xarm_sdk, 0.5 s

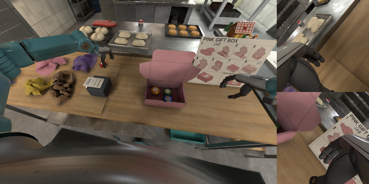R 453 -359 173, 8 3 -100, 94 34 9, 44, tips 15 17 124, 21 76 125, 4 76 125. L 602 319 125, 3 -1 -100, -98 18 -3, 78, tips 15 0 124, 21 -93 125, 4 -93 126. Base. Camera 123 14 542, 54 11 -83, 19 -98 0
right.set_servo_cartesian([453.0, -359.3, 173.3, 175.0, 0.1, 109.8])
right.set_gripper_position(388)
right.move_thumb(14.9, 17.3, 124.1)
right.move_index(21.0, 76.3, 125.0)
right.move_middle(4.0, 76.0, 125.3)
left.set_servo_cartesian([601.7, 319.0, 125.0, -178.1, -0.1, -100.5])
left.set_gripper_position(689)
left.move_thumb(14.8, -0.3, 124.4)
left.move_index(21.4, -92.9, 125.3)
left.move_middle(3.7, -93.3, 125.6)
base.move(0.0, 0.0, 0.0)

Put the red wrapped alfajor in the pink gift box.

right.set_servo_cartesian([453.1, -359.4, 173.3, 175.0, 0.0, 109.8])
right.set_gripper_position(391)
right.move_thumb(15.0, 17.6, 124.3)
right.move_index(20.9, 76.3, 125.0)
right.move_middle(4.0, 76.2, 125.3)
left.set_servo_cartesian([659.5, 394.0, 123.6, -178.0, 0.1, -78.9])
left.set_gripper_position(692)
left.move_thumb(14.9, -0.4, 124.5)
left.move_index(21.4, -93.1, 125.3)
left.move_middle(3.7, -93.5, 125.6)
base.move(0.0, -0.1, 0.0)
